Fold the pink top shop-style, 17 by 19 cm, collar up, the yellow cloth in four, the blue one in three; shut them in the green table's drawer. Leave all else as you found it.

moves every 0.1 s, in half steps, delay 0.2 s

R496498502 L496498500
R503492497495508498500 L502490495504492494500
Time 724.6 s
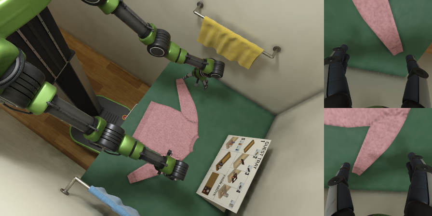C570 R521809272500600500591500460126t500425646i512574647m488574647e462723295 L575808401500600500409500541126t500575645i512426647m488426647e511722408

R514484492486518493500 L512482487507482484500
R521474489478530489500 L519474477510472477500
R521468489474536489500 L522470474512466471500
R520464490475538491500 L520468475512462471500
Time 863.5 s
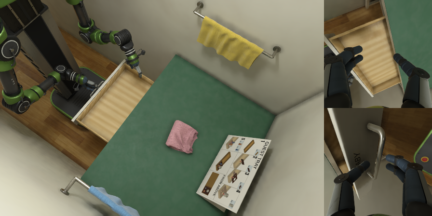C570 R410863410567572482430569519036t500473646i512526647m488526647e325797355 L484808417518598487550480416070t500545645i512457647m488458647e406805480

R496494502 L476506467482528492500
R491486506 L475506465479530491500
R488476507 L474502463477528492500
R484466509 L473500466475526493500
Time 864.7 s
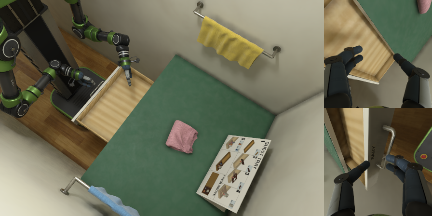C570 R407846410567572482430569519036t500473646i512526647m488526647e325794348 L473808401517583446511444418070t500545645i512457647m488458647e394804488

R499440472t500488500i500512500m500512500 L487480490470500495500
R503448471500502500500 L491480493470498495500
R506454467500504500500 L494480496471496497500
R511456463500506500500 L498480501472494496500
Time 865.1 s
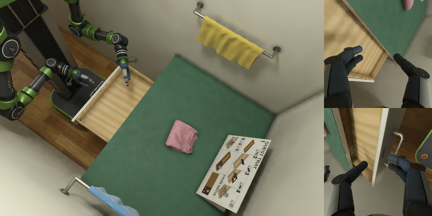C570 R407836407567572482430569519047t500467646i512531647m488531647e321790343 L470805398518573434507432427070t500545645i512457647m488458647e389804491

R515458457500506500500 L500482506472490496500
R519460451501506502500 L504482509473488498500
R524464447501506502500 L505484513474486500500
R527466444501506502500 L508486514477486501500
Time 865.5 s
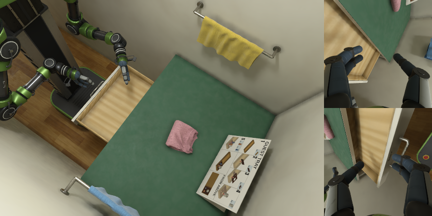C570 R409827400566573481430569521065t500459646i512540647m488540647e312787343 L470801397522559423507420441070t500545645i512457647m488458647e384802494

R531468438500506500500 L509490518479484502500
R534472434500506500500 L509494518484486502500
R536476434500506500500 L509498518486486502500
R533482439 L508498514490490502500
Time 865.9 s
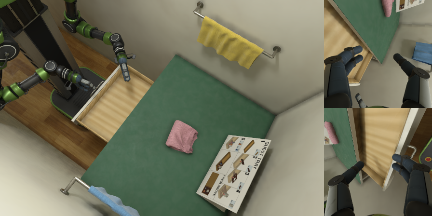C570 R413822390564574479430567523065t500458646i512540647m488540647e297785354 L471799399529548417511413453070t500545645i512457647m488458647e379801496

R529486445500504500500 L506498510494492500500
R525490455500504500500 L502498506496496502500
R519494466 L502500504
R511496478
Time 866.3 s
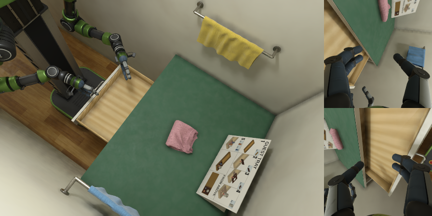C570 R418819381563574477430567525065t500458646i512540647m488540647e288786374 L472798401533543416515410459070t500545645i512457647m488458647e377800497

hold
hold
hold
hold
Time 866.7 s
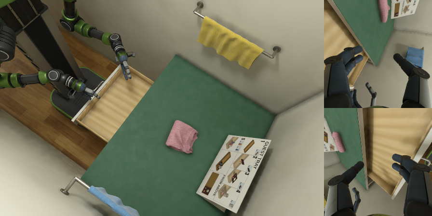C570 R420818376563574476431567526065t500458646i512540647m488540647e288787383 L473798402534543416516410460070t500545645i512457647m488458647e376800497

hold
hold
L502500499
hold
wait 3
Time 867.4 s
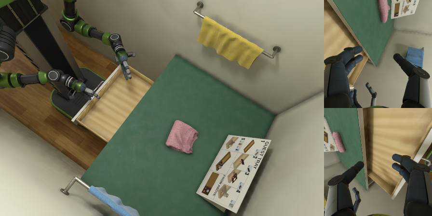C570 R420818375563574476431567526065t500458646i512540647m488540647e288787383 L473798402534543416516410460070t500545645i512457647m488458647e377800497

B503497500
B511488501
B522476502
L503502490 B531467503
B534464503
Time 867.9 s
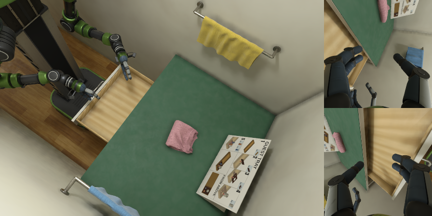C570 R421818374563574476431567526065t500458646i512540647m488540647e288787380 L473798400534542416516409461070t500545645i512457647m488458647e377800494

R503502492 B532466503
B525474502
B514486501
hold
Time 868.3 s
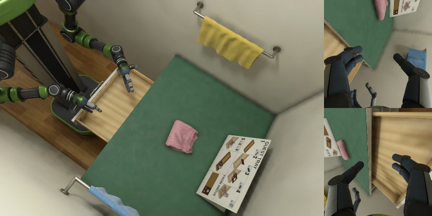C570 R425818355563574477430567526065t500458646i512540647m488540647e292787359 L477798381535543417516410460070t500545645i512457647m488458647e380800474

R496496510 L496496512 B498502500
B496504499
B494506499
R502502495
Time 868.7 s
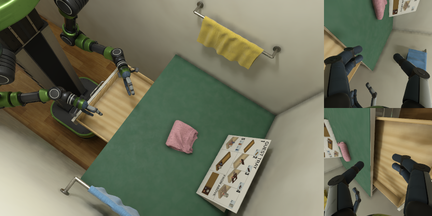C570 R426817350563574477430567525065t500458646i512540647m488540647e293787355 L478798377535542416516409461070t500545645i512457647m488458647e380800470

L501500502
hold
hold
hold
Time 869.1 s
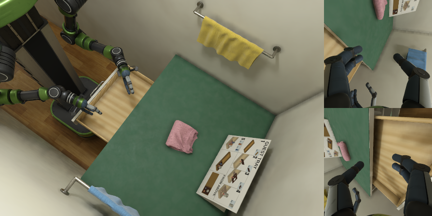C570 R425818351563574477430567526065t500458646i512540647m488540647e293787358 L478798378535543416516409461070t500545645i512457647m488458647e381800472

hold
hold
hold
hold
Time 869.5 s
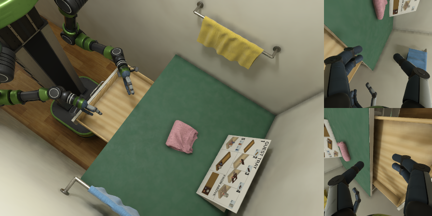C570 R426818351563574477430567526065t500458646i512540647m488540647e293787358 L478798377535543417516410460070t500545645i512457647m488458647e381800472

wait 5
R504500500t500498500i500502500m500502500 L504500500
R510500498 L510498498497498499500
R519500494 L520498496497494499500
R531500492 L531498492496490500500
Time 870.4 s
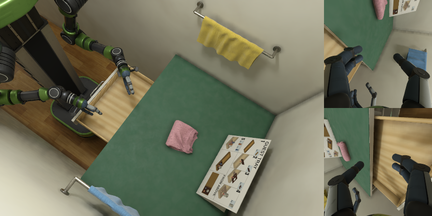C570 R426818351563574477430567526065t500458646i512540647m488540647e293787358 L478798377535543416516410461070t500545645i512457647m488458647e381800472

R545498488500502500500 L543498489496486500500
R557498486501502502500 L555498486495482498500
R569500483501502502500 L565500484493478499500
R576500480501502502500 L573502483494476500500
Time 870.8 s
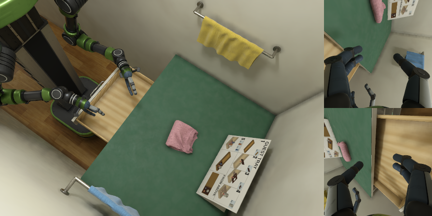C570 R430818349563574477430567526068t500457646i512541647m488542647e297790361 L483798376539541417518409463070t500545645i512457647m488458647e384801471

R582500478501504502500 L575506482494474502500
R583500477 L577506482496474502500
R583500477 L575510482497474503500
R582500478501502502500 L570512482500474504500
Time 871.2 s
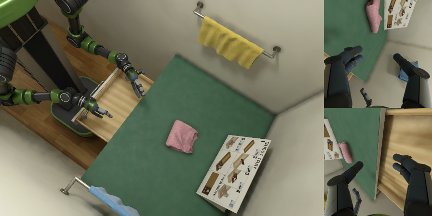C570 R442818346562575476430566527068t500457646i512542647m488542647e310797365 L494798373549538421522407469070t500545645i512457647m488458647e391803468

R581500476 L567516484500474506500
R581500476501504502500 L564518482503476507500
R583500475 L560520482504476509500
R581502476 L557522481505478511500
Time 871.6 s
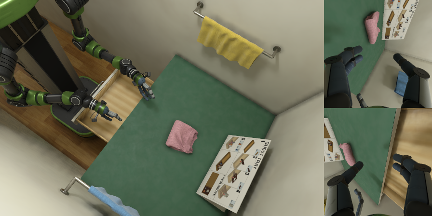C570 R454819342561576476430565528068t500457646i512542647m488542647e325802366 L506800371558538428528408473070t500545645i512457647m488458647e399805464

R581502476501502502500 L553526481505478513500
R581502476 L550528480507478512500
R581500476501504502500 L546528479510478513500
R581502476 L540530477510480515500
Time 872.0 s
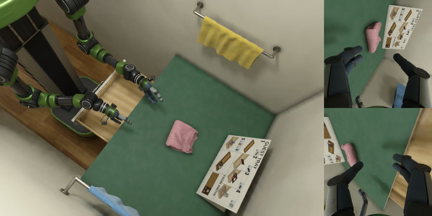C570 R470819338559576475430564530068t500457646i512542647m488542647e340805365 L517804367565544438537410476070t500545645i512457647m488458647e406805459

R581504476 L534534477514482518500
R581506476 L529536475514484518500
R581506476501502502500 L524536473516486519500
R578508475 L519536473516486519500
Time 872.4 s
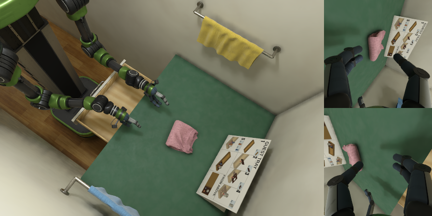C570 R484820333558577474429564531068t500457646i512542647m488542647e355805364 L525810364568553449547415476070t500545645i512457647m488458647e413805453

R578508475501502502500 L515536472517488521500
R578510475 L508538473519488520500
R574508476 L504534472519490520500
R567508479501502502500 L500530474518492518500
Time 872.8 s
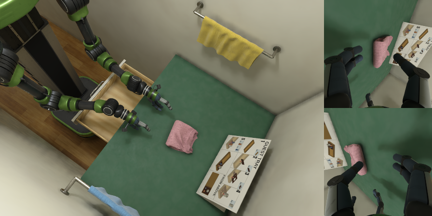C570 R496822329557578474429563532068t500457646i512542647m488542647e368803362 L528816360566563458557422473070t500545645i512457647m488458647e420804446

R555506482 L497524477515494516500
R543506484 L493518483512496514500
R530504490 L494512490508498510500
R519502494 L495506493505500507500
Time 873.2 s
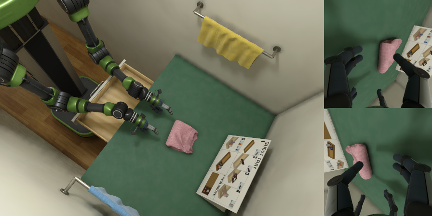C570 R509824325556579474429562533068t500457646i512542647m488542647e380799359 L529822355559575470568433469070t500545645i512457647m488458647e425802440

R510500498 L497502497503500503500
R504498498 L497500499
hold
hold
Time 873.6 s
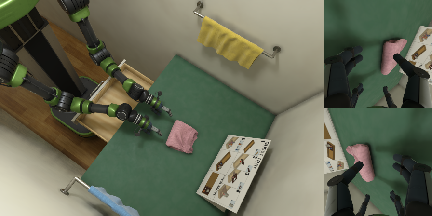C570 R513825324556579474429562533068t500457646i512542647m488542647e385798359 L529824354556578473571438467070t500545645i512457647m488458647e426801438

hold
hold
hold
R496498502
L498496501
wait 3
R501498497t500503500i500498500m500497500 L499500498t500496500i500504500m500503500
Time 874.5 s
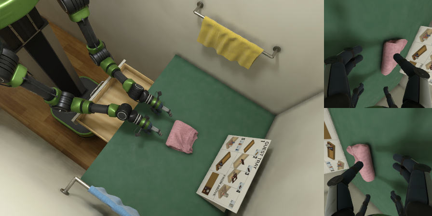C570 R513824323556579474429562533068t500457646i512542647m488542647e385798359 L529824354556579474571438466070t500545645i512457647m488458647e426801437

R505500496t500506499i500496499m500496499 L501502493t500493500i500505500m500505500
R511504491t500503500i500498500m500497500 L507506486500498500500t500497500i500503500m500503500
R521510487500498500500t500507499i500494499m500494499 L513510479t500492499i500506499m500506499
R529514482t500499500i500500501m500500501 L521514472t500501500i500500499m500500499
R537516479500496500500i500501500m500501500 L528516469498498501500t500501500i500499500m500499500
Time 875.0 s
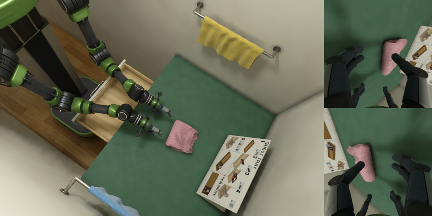C570 R514825323556579474429562533061t500461645i512539646m488539646e386797358 L529825353556579474571438466062t500540645i512461647m488461647e427801437

R542516476 L534518467499496503500
R544516476502496499500i500501500 L537518468
R544516476 L540518471
R545516477 L542518476500498500500
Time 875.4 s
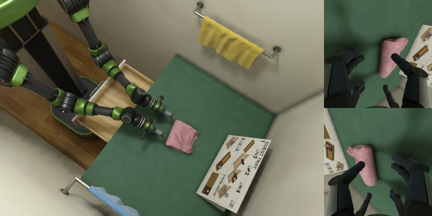C570 R520828319556579475428562532061t500460645i512539647m488539647e391794356 L534828348556579475572439468062t500540645i512461646m488461646e431799432

R547516479500498500500 L544516480
R546514481 L544514480
R543512483 L538510482
R535508486 L533508486
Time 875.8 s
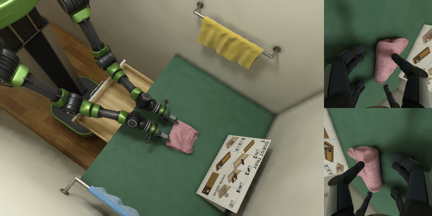C570 R528831315556579476428561532062t500460645i512539647m488539647e400789353 L541831343556579476573439469062t500540645i512461647m488461647e437795426

R523504488 L524506490
R515502494 L517502493
Rt500505500i500496500m500496500 L507502497t500495500i500504500m500504500
R502500499t500503500i500497500m500497500 Lt500497500i500503500m500503500
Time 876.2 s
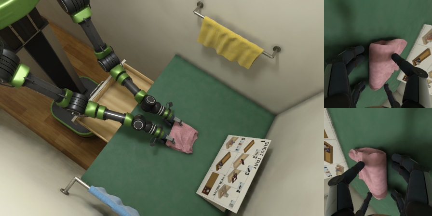C570 R535833313556579476427561531062t500460645i512539647m488539647e408782351 L547833341556579476573439469062t500540645i512461647m488461647e442791422

Rt500505500i500496500m500496500 L500502500t500495500i500504500m500504500
R497500499t500512498i500490499m500490499 L498502501t500487498i500510499m500510499
R497500499t500501500i500499500m500499500 L498502501t500499500i500501500m500501500
Rt500508499i500493499m500493499 L498502501t500492499i500507499m500507499
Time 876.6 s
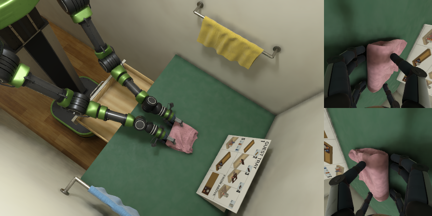C570 R536834312556579476427561531056t500463645i512536647m488536647e410781350 L548834340556579475573439469056t500537645i512463647m488463647e444790421

R496500502t500515497i500488498m500488498 L498502501t500485497i500513498m500513498
R496500502t500522494i500482496m500482496 L498502501t500478493i500518496m500518496
R496502502t500521493i500482496m500483496 Lt500479493i500518496m500518496
Rt500511497i500489498m500489498 L499502503t500489497i500511498m500511498
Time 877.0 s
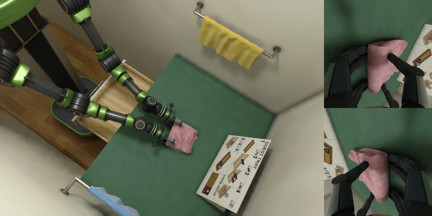C570 R536834312556579476427561531038t500473644i512528646m488528646e410780350 L548834340556579475573439469038t500527644i512471646m488471646e444790421

R496500502t500502501i500496500m500495500 Lt500498501i500504500m500505500
R498500501t500499502i500499501m500498501 L499502503t500500502i500501501m500503500
Rt500497502i500501501m500500501 L498502501t500502502i500499501m500501500
R496500500t500494503i500504502m500503502 Lt500505503i500497502m500499501
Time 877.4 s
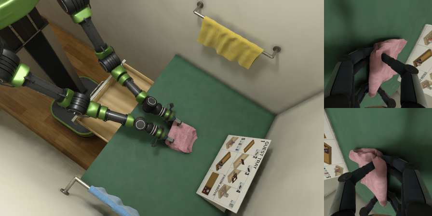C570 R536835312556579476427561531011t500488641i512515644m488516644e410780350 L548835340556579475573439469013t500513641i512485644m488482644e444790421

R496502500t500492503i500505502m500504502 L498502501t500507503i500495502m500497502
R496502500t500495502i500503501m500502501 L498502501t500504502i500498502m500499502
Rt500501500i500499500m500498500 L498502501t500498500i500502500m500501500
R498500501t500508498i500494499m500494498 L500502500t500491497i500507498m500506498
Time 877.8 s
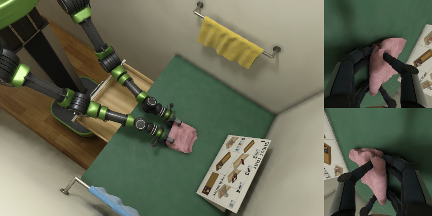C570 R537836312557579476427561531018t500483644i512518645m488518646e411780350 L548836340556579475573439469019t500518644i512482645m488481645e444790421

Rt500516494i500488496m500488496 L500502500t500483493i500513495m500513495
R496502502t500522490i500482493m500483493 L500502500t500478490i500517494m500517494
Rt500520491i500484494m500483494 L498502501t500480491i500515494m500516494
R496502500 Lm500516494
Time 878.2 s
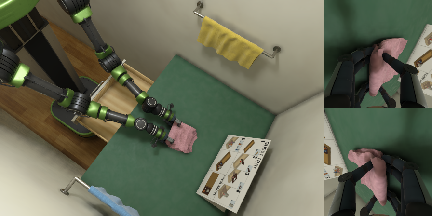C570 R537836312557579476427561531013t500486643i512515645m488516645e411779350 L549837340556579475573439469014t500515643i512485645m488483645e444790420

L498502501i500514494
R497500499i500486495 L500502500t500482491
R500498500m500484494 L502500499
R502498499t500518491 L504498500
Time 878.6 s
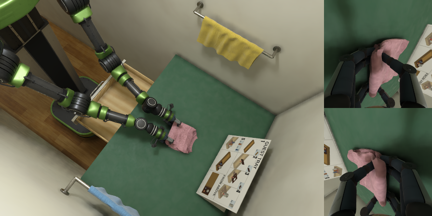C570 R537837312556579476427561531007t500489642i512512644m488513645e411779350 L548837340556579475573439469009t500512643i512487644m488485645e444790420

Ri500485494 L504498500
R501496497 L504500498
L502500499
hold
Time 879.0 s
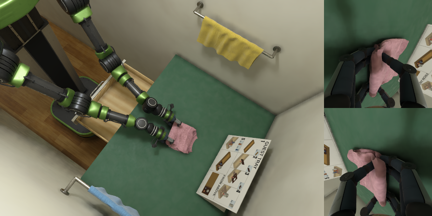C570 R537837312556579476427561531007t500489642i512512645m488513645e413778350 L549837340556579475573439469009t500512643i512487644m488485645e445789420

hold
hold
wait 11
R496492502 L500494500
R496482502e502482499 L500482500e503482497
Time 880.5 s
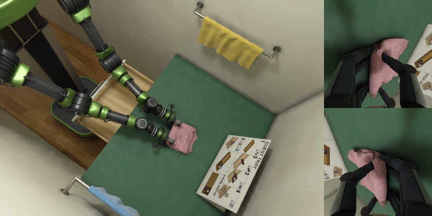C570 R538837311556579476427561531007t500489642i512512645m488513645e413777349 L549837340556579475573439469009t500512643i512487644m488485645e445789419

R496466502e502464499 L500466500e503464497
R496446502e502450499 L498448501e503450497
R494432502e497450499 L497434503e502444499
R494428502e496448500 L497432503e502444499
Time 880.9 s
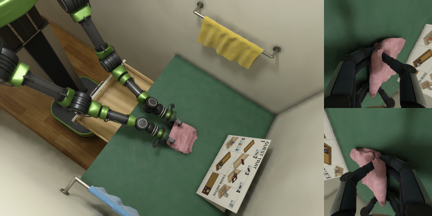C570 R538835311556579476427561531007t500489642i512511645m488513645e413775349 L550835339556579476573439469009t500512643i512487644m488485645e445787419

R494430500e497448499 L497432503e502444499
R494436500e500446500 L498438501e503444497
R496442500e502444499 L498442501e503442497
R496444500e504442498 L498446501e503442497
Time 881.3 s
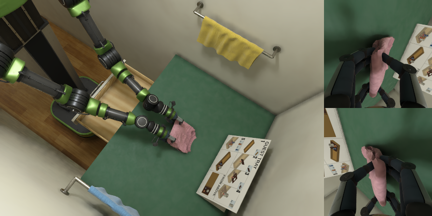C570 R538825312556579476427561531007t500489642i512511645m488513645e413767350 L550825340556579475573439469009t500512643i512488644m488485645e445778420

R496440502e502442499 L498444501e503442497
R494440502e502444499 L496444502e503442497
R494442502e502444499 L496444502e503442497
R494450500e506440498 L496452502e505442496
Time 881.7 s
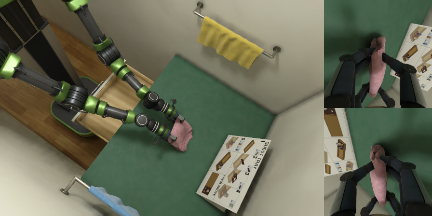C570 R538815311556579476427561531007t500489642i512511645m488513645e413758350 L550815339556579476573439469009t500512643i512488644m488485645e445769420

R494462500e507446497 L498464501e505450496
L498480501
hold
hold
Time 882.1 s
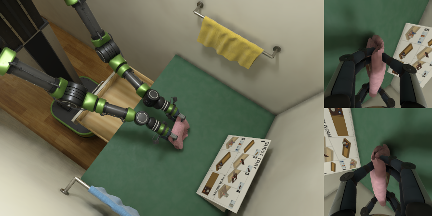C570 R538808311556579476427561531007t500489642i512511645m488513645e413749350 L550808339556579475573439469009t500512643i512488644m488485645e445760419

R496496502
hold
hold
hold
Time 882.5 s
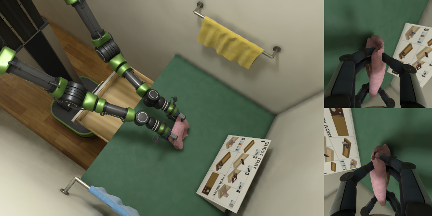C570 R538808311556579476427561531007t500489642i512511645m488513645e413747349 L550808339556579475573439469009t500512643i512488644m488485645e445759419

hold
R494490502 L497492503
R494486502 L497488503
R490478502 L495480504
R486468503500502500500 L491472506
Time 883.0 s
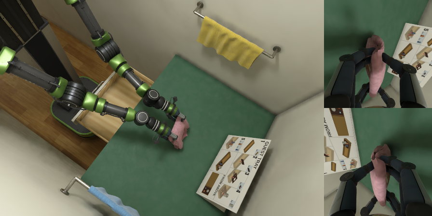C570 R538807311556579476427561531007t500489642i512511645m488513645e413747349 L550807339556579476573439469009t500512643i512488644m488485645e445759419

R483458507 L488462507
R480450508500502500500 L484454509500502500500
R475446512500502500500 L479448513
R469444513501502502500 L476446514
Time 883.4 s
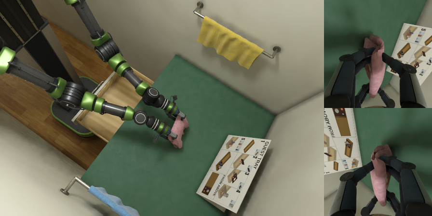C570 R536803312556579476428561532007t500489642i512511645m488513645e410750350 L549803340556579475573439469009t500512643i512488644m488485645e444760421

R466448516501502502500 L471448514500502500500
R461456516501502502500 L467456515501504502500
R457466517502504504500 L463464515502504504500
R453472517502504504500 L459470517503504503500
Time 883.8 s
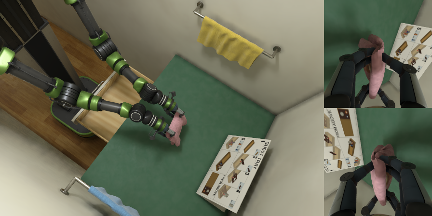C570 R532794314555580475428560533007t500489642i512511645m488513645e404755352 L545795342555579475573439468009t500512643i512488644m488485645e441763424

R449476519502504504500 L455474516503504503500
R445478518502504506500 L449478519502504504500
R440480518502504506500 L444480516502504506500
R436482518502504506500 L440482516502504506500
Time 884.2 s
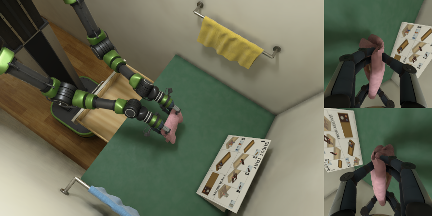C570 R524790317553581475427559535007t500489642i512511645m488513645e398760354 L538790345553581475573441465009t500512643i512488644m488485645e437765427

R432484519502504504500 L436484518502504506500
R431486517502506504500 L434486518502504506500
R433490516502504504500 L436490518502504504500
R440492516502504504500 L441492513502504504500
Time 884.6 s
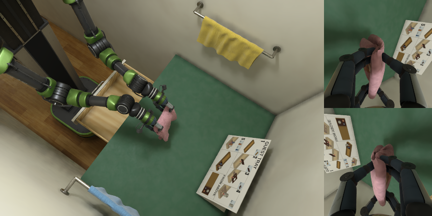C570 R514787320550583475426556538007t500489642i512511645m488513645e390765357 L529788348550583475574444463009t500512643i512487644m488484645e432768431

R447496513502504504500 L449496512502504504500
R457496511 L459496510
R469498508 L471498508
R479498506501500502500 L480498504
